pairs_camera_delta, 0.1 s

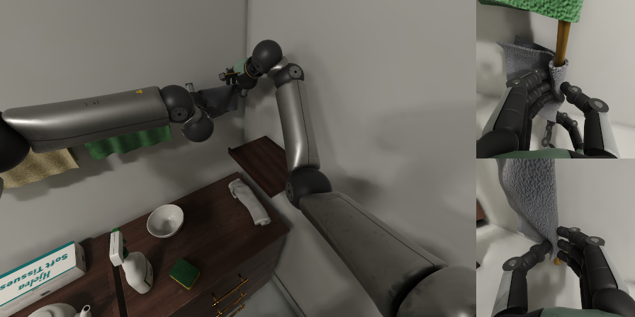R -10 -273 711, -36 -7 93, -31 -93 -19, 8, tips 0 -16 144, 23 11 147, 0 10 147, -23 8 147. L -153 -200 648, -24 -53 81, -9 -82 -56, 12, tips 0 17 144, 23 -13 149, 0 -13 148, -23 -8 147. Base. Head -8 42. Camera 808, 0 -74 -67

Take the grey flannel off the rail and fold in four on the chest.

R: position x=+1 y=+2 z=+0 rotation rx=-0.3 ry=+0.0 rz=+0.0 grip=-8 thumb thumb_x=+0 thumb_y=+7 thumb_z=-3 index index_x=+0 index_y=-7 index_z=-3 middle middle_x=+0 middle_y=-8 middle_z=-3 ring ring_x=+0 ring_y=-5 ring_z=-2 | L: position x=+2 y=+1 z=-2 rotation rx=+0.1 ry=-0.2 rz=-0.1 grip=-12 thumb thumb_x=+0 thumb_y=-9 thumb_z=-3 index index_x=+0 index_y=+11 index_z=-5 middle middle_x=+0 middle_y=+8 middle_z=-4 ring ring_x=+0 ring_y=+8 ring_z=-3 | base forward=+0 left=+0 turn_left=+0.0
